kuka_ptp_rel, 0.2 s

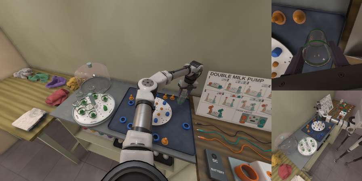R joints 4 93 90 60 -93 -91 -66, 784 -372 110, 0 0 -100, 3 -100 0, 52. Torso joints 687. Base. Camera 254 -2 626, 75 -2 -66, -3 -100 0

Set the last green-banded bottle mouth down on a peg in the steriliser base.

PTP_REL {A1 -3.03, A2 2.30, A3 -0.83, A4 3.37, A5 -1.79, A6 -1.57, A7 -0.46}
GRIP(45.0)
